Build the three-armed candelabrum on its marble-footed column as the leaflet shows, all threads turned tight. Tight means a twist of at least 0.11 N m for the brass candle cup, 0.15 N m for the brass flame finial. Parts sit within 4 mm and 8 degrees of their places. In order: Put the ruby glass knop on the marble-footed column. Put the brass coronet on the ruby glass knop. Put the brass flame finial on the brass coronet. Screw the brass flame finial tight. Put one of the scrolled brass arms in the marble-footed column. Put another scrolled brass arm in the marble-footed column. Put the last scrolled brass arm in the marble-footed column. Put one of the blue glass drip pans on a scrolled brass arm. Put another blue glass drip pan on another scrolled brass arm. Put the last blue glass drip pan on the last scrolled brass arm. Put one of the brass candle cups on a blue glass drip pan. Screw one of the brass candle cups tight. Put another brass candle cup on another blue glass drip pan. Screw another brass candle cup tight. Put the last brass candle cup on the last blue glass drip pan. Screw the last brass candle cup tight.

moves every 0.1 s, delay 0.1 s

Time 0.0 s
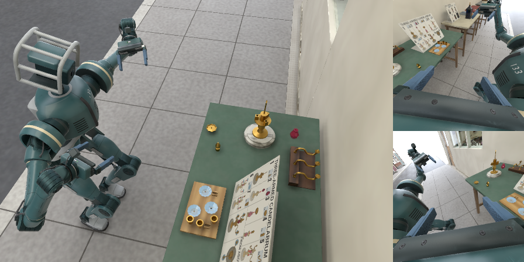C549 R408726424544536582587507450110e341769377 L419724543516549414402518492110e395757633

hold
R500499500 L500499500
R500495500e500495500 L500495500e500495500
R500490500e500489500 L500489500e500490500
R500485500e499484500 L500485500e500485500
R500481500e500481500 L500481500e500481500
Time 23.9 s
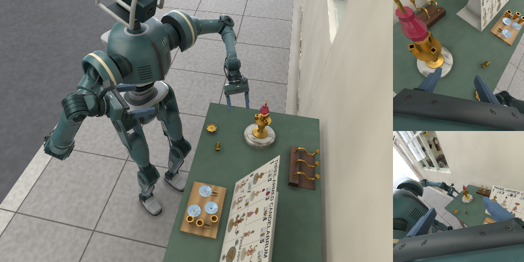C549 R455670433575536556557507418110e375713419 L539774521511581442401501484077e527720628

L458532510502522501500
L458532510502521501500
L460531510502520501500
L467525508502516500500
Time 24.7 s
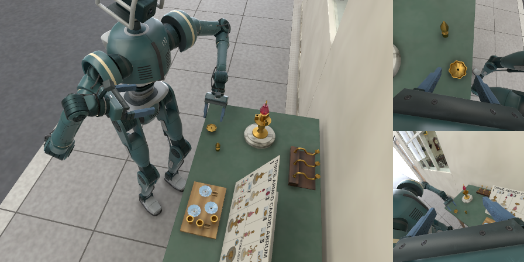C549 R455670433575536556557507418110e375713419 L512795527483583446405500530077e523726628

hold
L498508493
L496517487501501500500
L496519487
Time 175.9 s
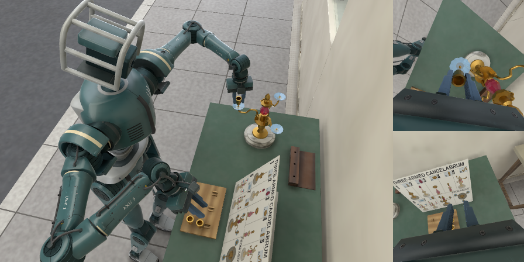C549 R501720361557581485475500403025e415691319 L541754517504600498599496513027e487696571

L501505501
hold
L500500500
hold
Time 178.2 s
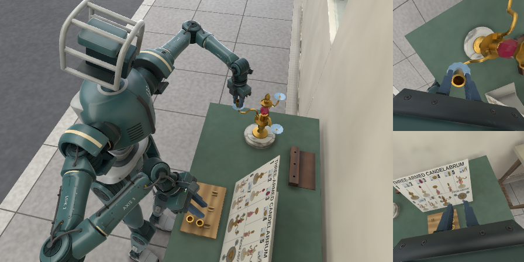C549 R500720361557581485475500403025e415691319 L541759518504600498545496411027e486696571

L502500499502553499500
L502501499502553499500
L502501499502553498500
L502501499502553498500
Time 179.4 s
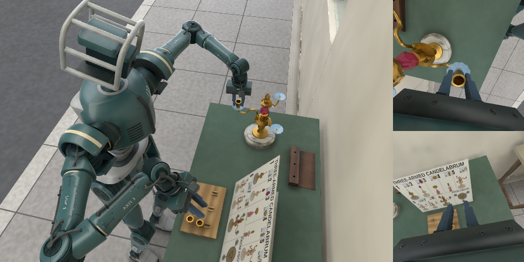C549 R500720361557581485475500403025e415691319 L541759518505600499404505529027e487696571

L500500500502553500500
L500501500502553499500
L500501500502553499500
L500500500502553499500
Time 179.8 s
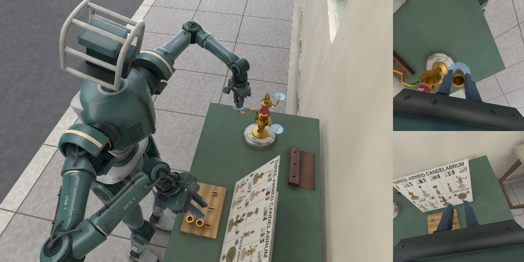C549 R501720361557581485475500403025e415691319 L542759518505600498455504589027e487696571

L500500500502553499500
L500500499502552499500
L500500499502547499500
L500500500502538500500
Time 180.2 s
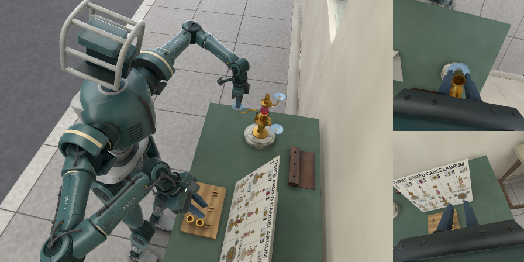C549 R501720361557581485475500403025e415691319 L542759518505600498539500592027e486696571

L500500500501522500500
hold
hold
hold
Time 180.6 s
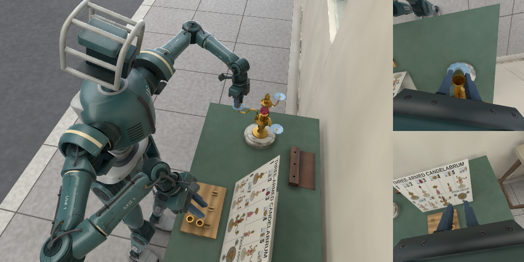C549 R501720361557581485475500403025e415691319 L542759518505600498556499583027e486696571

hold
hold
L499501500
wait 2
L499501500499484500511
L499501500498467501500
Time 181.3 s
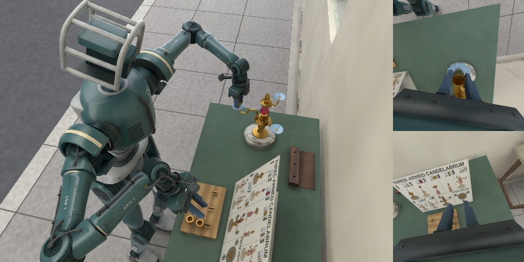C549 R501720361557581485475500403025e415691319 L541759518505600498553499585027e486696572

L500500500498456501500
L500500500498449501500
L500500500497446501500
L500500500497445501500
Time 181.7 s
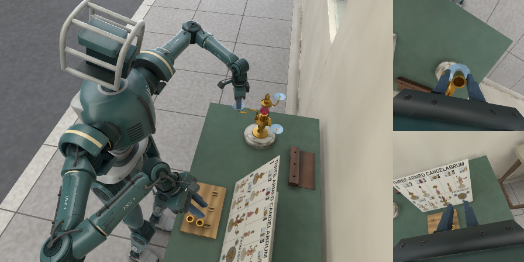C549 R501720361557581485475500403025e415691319 L541759518505600498486502599038e486696572

L501500500498445501500
L501500500498446500500
L500500500497446500500
L499500500497445501500
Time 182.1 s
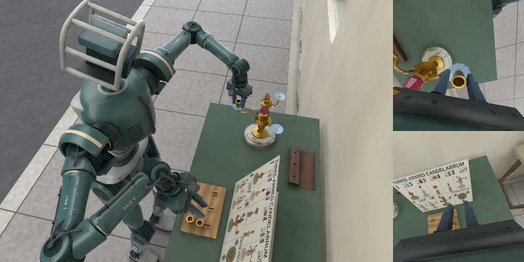C549 R501720361557581485475500403025e415691319 L541759518505600499418505556038e487697571

L500500500497445501500
L501500500497445500500
L500500500498445500500
L500500500498446501500
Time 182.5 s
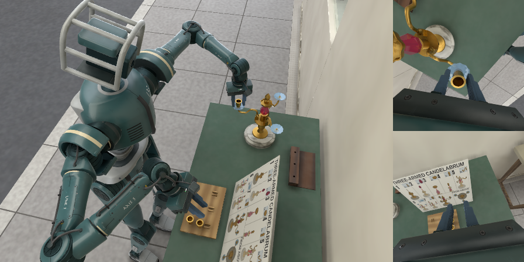C549 R501720361557581485475500403025e415691319 L542759518505600498403505476038e486697572

L500500500497446501500
L500500500497445500500
L500500500497445500500
L500500500497446501500
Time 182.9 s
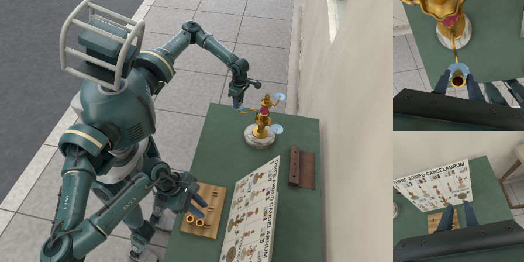C549 R501720361557581485475500403025e415691319 L541759518505600498452501412038e486697572

L500500500497446501500
L500500500498445501500
L500500500498445501500
L500500500497446501500
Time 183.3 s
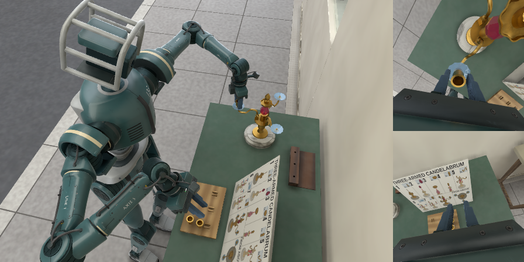C549 R501720361557581485475500403025e415691319 L541759518505600498543497410038e486697571

L500500500497446501500
L500500500498445501500
L500500500498445501500
L500500500497447500500
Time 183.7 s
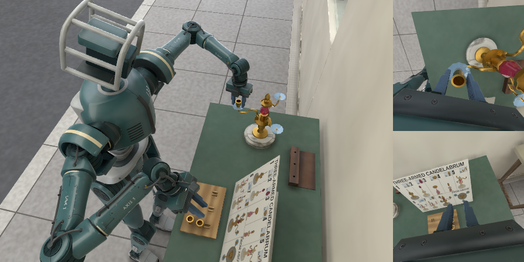C549 R501720361557581485475500403025e415691319 L541759518504600498596495471038e486697571

L500500500498452500500
L500500500498464501483
L500500500500494500500
L500500500501524500500
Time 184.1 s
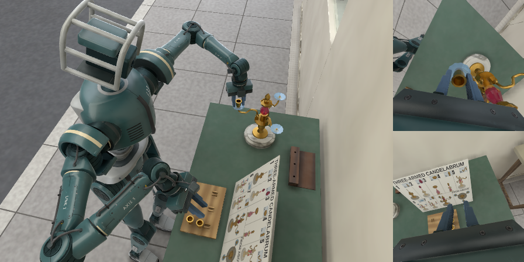C549 R501720361557581485475500403025e415691319 L542759518505600498598496520029e486697571

L499500500502543500500
L499500500503552499500
L500500500503554499500
L500500500502554500490
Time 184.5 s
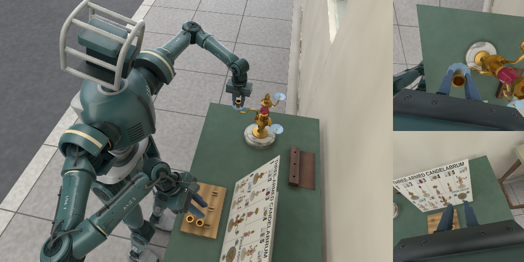C549 R501720361557581485475500403025e415691319 L541759518505600498584495446027e486697571

L500500500502555499500
L500500500502555499500
L500500499503555499500
L500500499502555499500
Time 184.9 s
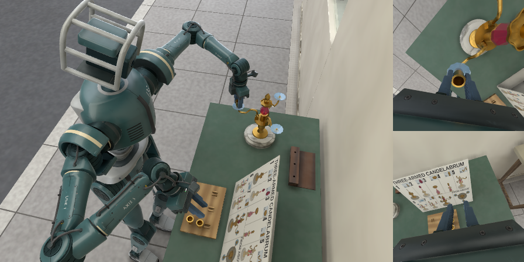C549 R501720361557581485475500403025e415691319 L541759518504600498527497404027e486697571

L500500500502554499500
L501500500502554499500
L501500499502555499500
L500500499502555499500
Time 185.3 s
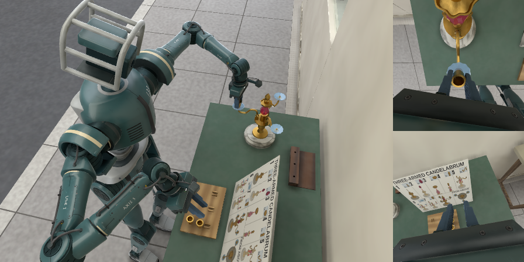C549 R501720361557581485475500403025e415691319 L541759518504600499447501415027e486697571

L500500500502555499500
L500500500502555499500
L500500500502554499500
L500500499502554499500
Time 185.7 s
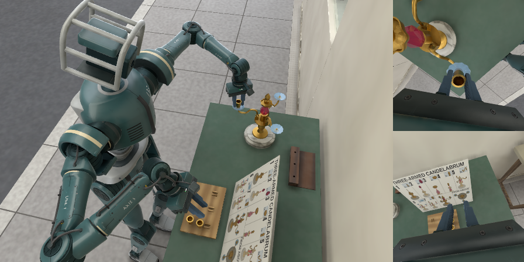C549 R501720361557581485475500403025e415691319 L541759518505600498400504493027e486697571

L500500499502555499500
L500500499502555499500
L500500500502555499500
L500500500502555499500
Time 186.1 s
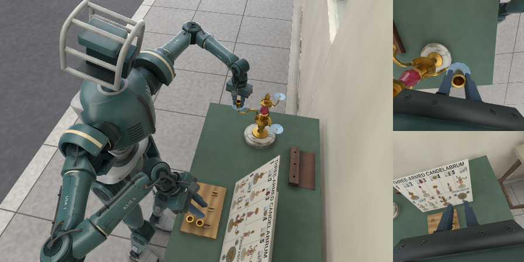C549 R501720361557581485475500403025e415691319 L542759518505600498428505569027e486697571

L499500500503554499500
L499500500503554499500
L499500500503555500500
L499500500503554500500
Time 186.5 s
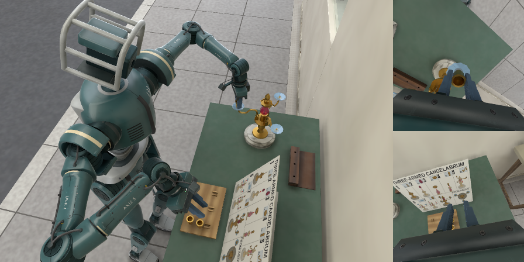C549 R501720361557581485475500403025e415691319 L542759518505600499492502600027e486697572

L499500500502548500500
L499500500502539500500
L499500500501522500500
L499500500500507500500
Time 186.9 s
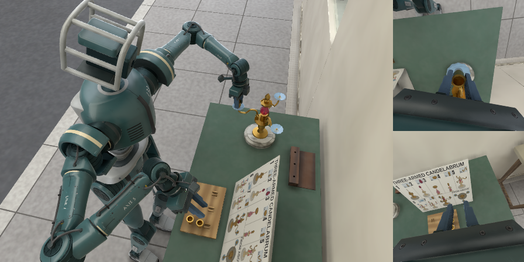C549 R501720361557581485475500403025e415691319 L542759518505600498556498583027e486697572

hold
hold
L499500500499484501511
L499500500498467501500
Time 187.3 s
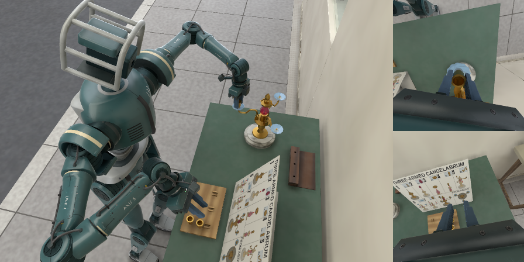C549 R501720361557581485475500403025e415691319 L542759518505600498554499584028e486697572

L500500500498455500500
L500500500498448500500
L500500500497446501500
L500500500497446501500
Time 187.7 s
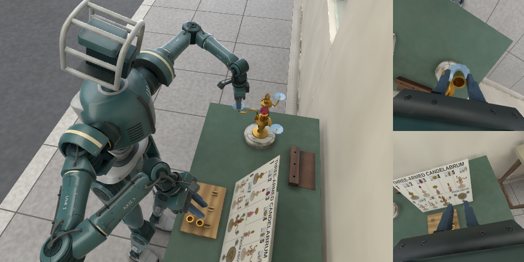C549 R501720361557581485475500403025e415691319 L541759518505600498476503597038e486697572

L501500500497445501500
L501500499497445500500
L500500500497445500500
L500500500497446501500
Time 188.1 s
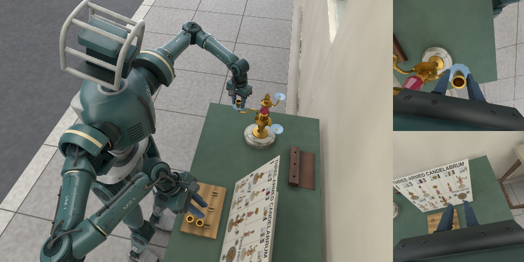C549 R501720361557581485475500403025e415691319 L541759518505600498412506547038e486697572

L500500500497446501500
L500500500498445501500
L500500500498445501500
L500500500497445501500
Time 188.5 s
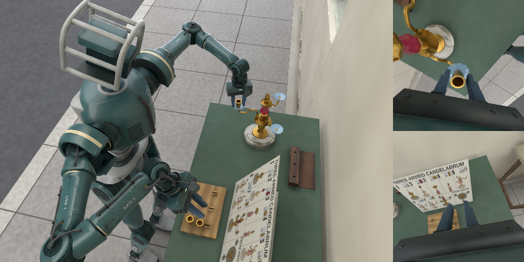C549 R501720361557581485475500403025e415691319 L541759518505600498403504476038e486697571

L500499500497445500500
L500499500498446500500
L500500500498446501500
L500501500497445501500
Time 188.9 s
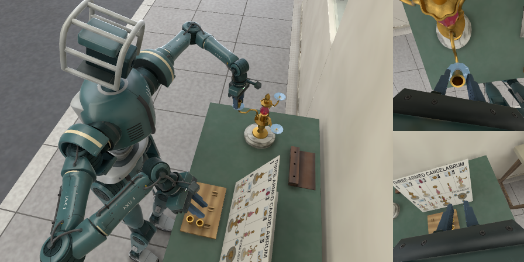C549 R501720361557581485475500403025e415691319 L541759518505600498461500408038e486698571

L500501501497445501500
L500500501497446501500
L500499500498446500500
L500500499498445500500
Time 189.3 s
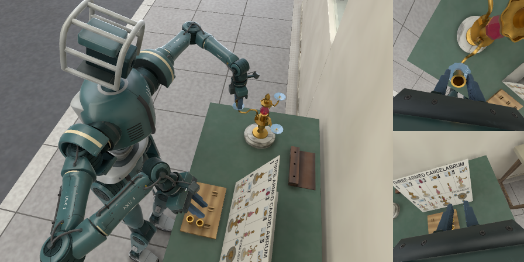C549 R501720361557581485475500403025e415691319 L541759518505600498533497406038e486697572

L500500499497445501500
L500500500497445501500
L500500501498446501500
L500500500498447501500
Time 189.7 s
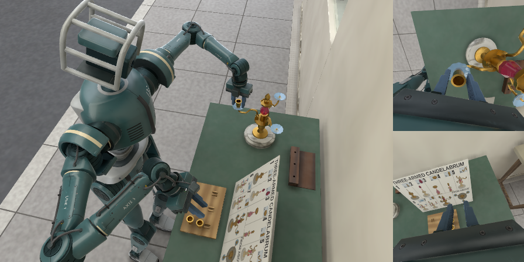C549 R501720361557581485475500403025e415691319 L541759518505600498595495471038e486698572

L500500500497452501500
L500500500498464500483
L500500500500494500500
L500500500501524500500
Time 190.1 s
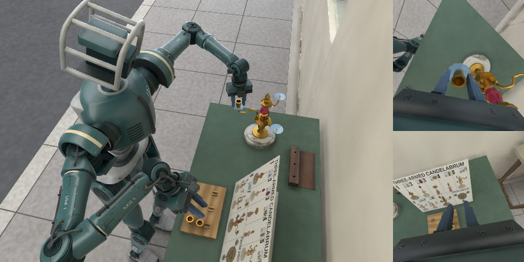C549 R501720361557581485475500403025e415691319 L541759518505600498598495520034e486697572

L500500500502543499500
L500500500503552499500
L500500500503554499500
L500500500502554499500
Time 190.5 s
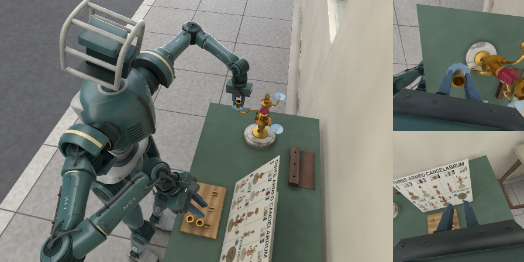C549 R501720361557581485475500403025e415691319 L541759518505600499584495446027e486698572

L500500500502555499490
L500500499503555499500
L500500499503555499500
L500500500502555499500
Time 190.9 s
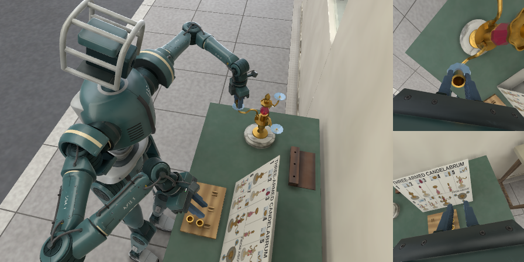C549 R501720361557581485475500403025e415691319 L541759518505600499517498401027e486698571

L500500500502554499500
L500500500502554499500
L500500499502555499500
L500500499502555499500
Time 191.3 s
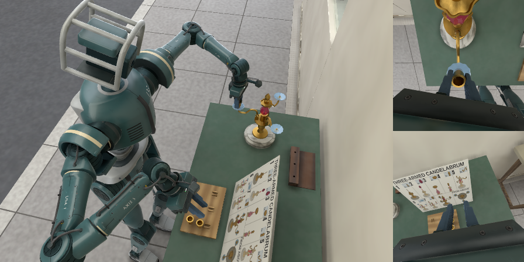C549 R501720361557581485475500403025e415691319 L541759518505600499438502421027e486698572

L500500499502555499500
L500500500502555499500
L500500500502554499500
L500500499502554499500
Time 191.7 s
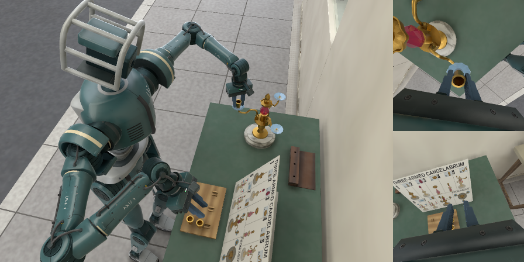C549 R501720361557581485475500403025e415691319 L541759518505600498402505483027e486698572

L500500499503555499500
L500500500503555499500
L500500500502555500500
L500500500502555500500
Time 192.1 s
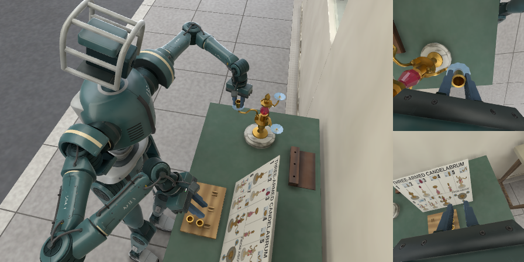C549 R501720361557581485475500403025e415691319 L542759518505600499421505561027e486698571

L499501500502554499500
L499501500503554499500
L499500500503555500500
L499500500503554500500
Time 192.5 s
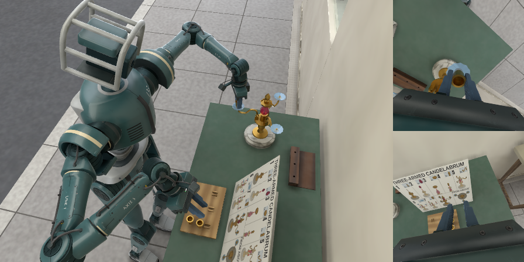C549 R501720361557581485475500403025e415691319 L542759518505600498492502600027e486698572

L499500500502548500500
L499500500502539500500
L499500500501522500500
hold
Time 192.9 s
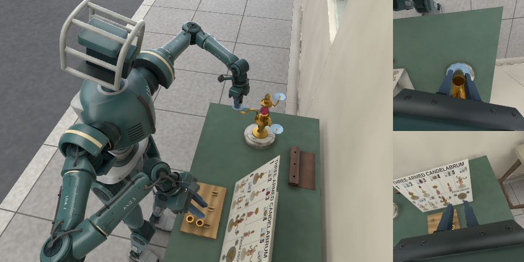C549 R501720361557581485475500403025e415691319 L542759518505600498556498583027e486698572

L499500500500501501500
hold
hold
L499500500499484501511
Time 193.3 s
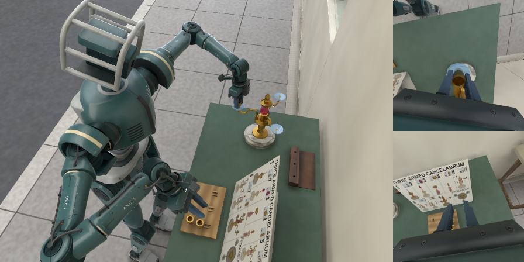C549 R501720361557581485475500403025e415691319 L542759518505600498557498582027e486698572

L499500500498467501500
L500500500498456501500
L501500500498450501500
L501500500498448501500
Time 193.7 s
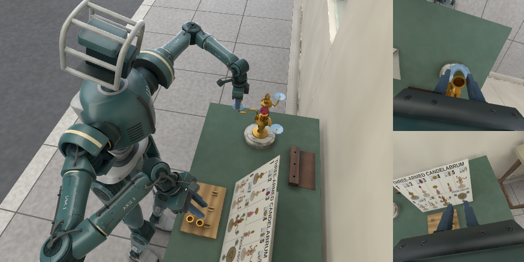C549 R501720361557581485475500403025e415691319 L541759518505600498499502600038e486698571

L500500500498447500500
L500500500497447500500
L500500500497448501500
L500500500497448501500
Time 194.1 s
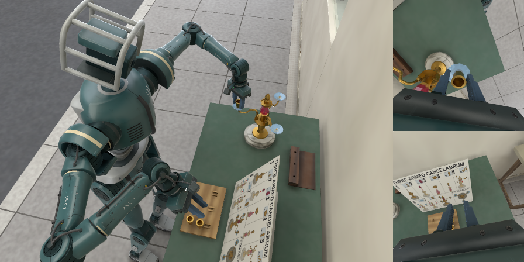C549 R501720361557581485475500403025e415691319 L542759518505600498427505568038e486698571

L500500500498447501500
L500500500498447500500
L500500500497447500500
L500500500497447501500
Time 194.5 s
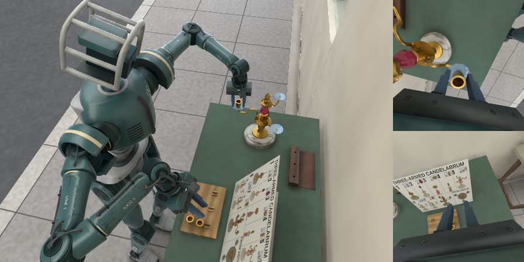C549 R501720361557581485475500403025e415691319 L541760518505600498400505495038e486698572

L500500500497448501500
L500500500498448500500
L500499500498447500500
L500500500497447501500
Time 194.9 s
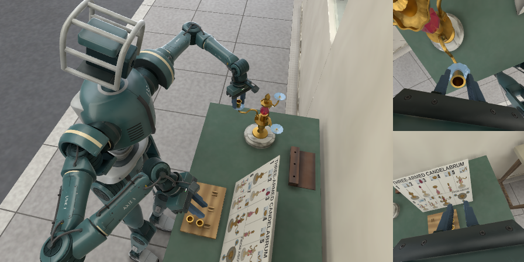C549 R501720361557581485475500403025e415691319 L542759518505600499435502424038e486698572

L500500500497448501500
L500500500498448501500
L500500500498448501500
L500500500498454500500
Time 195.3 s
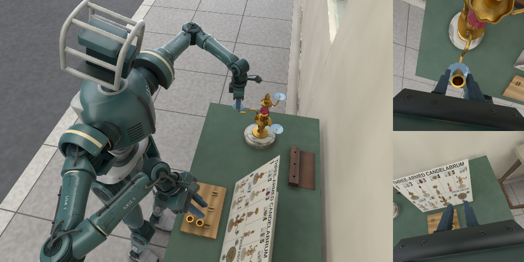C549 R501720361557581485475500403025e415691319 L542759518505600498508498400038e486698571

L500500500498465500478
L500500500499492500500
L500500500501520500500
L500500500502537500500
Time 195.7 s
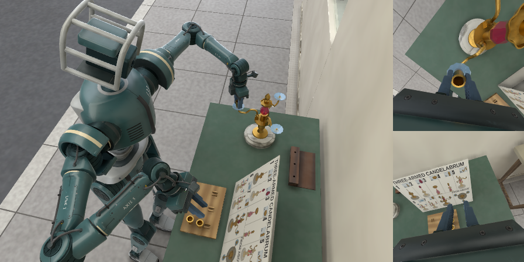C549 R501720361557581485475500403025e415691319 L541759518505600498529497404027e486698572

L500500500502544499500
L500500500502546499500
L500500500502547499500
L500500499502547500500
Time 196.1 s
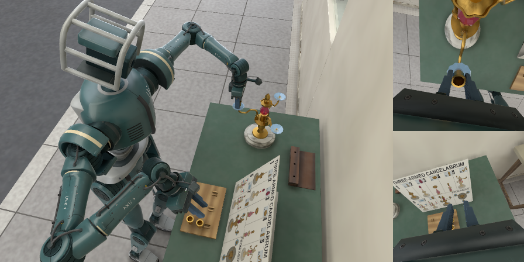C549 R501720361557581485475500403025e415691319 L541759518505600498456501410027e486698572

L500500499502547499500
L500500500502547499500
L500500500503547499500
L500500499503547499500
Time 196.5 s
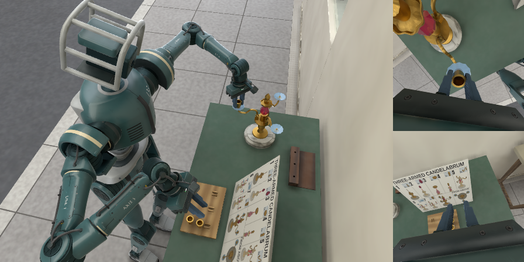C549 R501720361557581485475500403025e415691319 L541760518505600498408504462027e486698572

L500500499502547500500
L500500500502547500500
L500500500502545499500
L500500500501539499500
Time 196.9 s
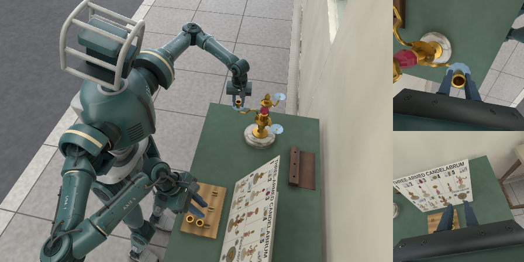C549 R501720361557581485475500403025e415691319 L542760518505600499403505523027e486699571

L500500500501533500500
L500500500501530499500
L500500500501529499500
L499500499501529499500
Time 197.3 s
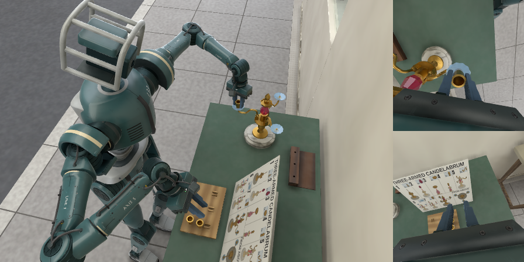C549 R501720361557581485475500403025e415691319 L542760518505600498426505567027e486698571

L499500499501528500500
L499499499501521500500
L500500500500496500500
L500500500
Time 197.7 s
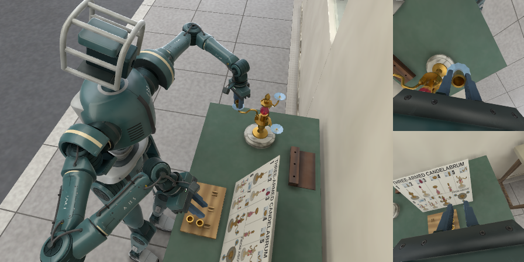C549 R501720361557581485475500403025e415691319 L542760518505600499447503584027e487699571

hold
hold
hold
L500500500500508500500
L500500500501518500500
